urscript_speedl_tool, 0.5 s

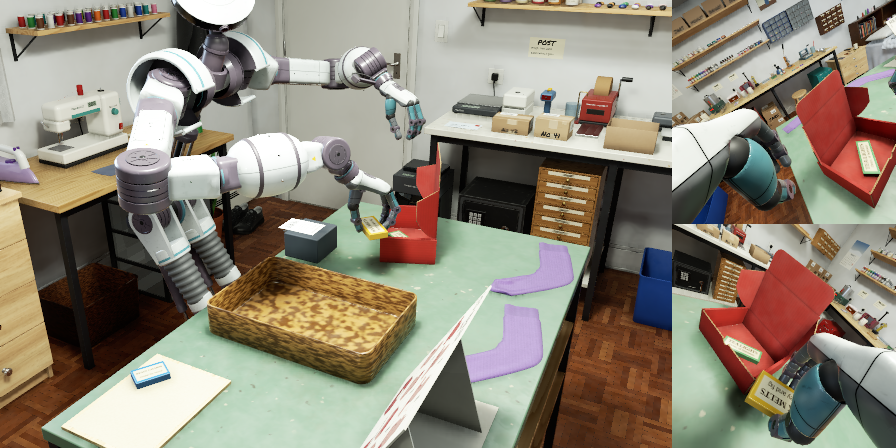R 97 695 1558, 5 100 2, 95 -6 32, 47, tips 22 22 153, 30 89 155, 6 89 155. L 216 567 1964, 10 98 -17, -83 17 53, 20, tips 21 -38 153, 30 -78 154, 6 -79 154. Base. Camera 843, 0 41 91, 100 0 0

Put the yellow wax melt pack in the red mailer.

speedl(in_tool([0.177, 0.204, 0.047, -0.08, 0.02, -0.26]), a=5) # right
rq_move(186) # right
set_thumb([0.000, 0.000, 0.000]) # right
set_index([0.000, 0.000, 0.000]) # right
set_middle([0.000, 0.000, 0.000]) # right
speedl(in_tool([0.000, 0.000, 0.000, 0.00, 0.00, 0.00]), a=5) # left
rq_move(211) # left
set_thumb([0.000, 0.000, 0.000]) # left
set_index([0.000, 0.000, 0.000]) # left
set_middle([0.000, 0.000, 0.000]) # left
set_base([0.000, 0.000, 0.000])
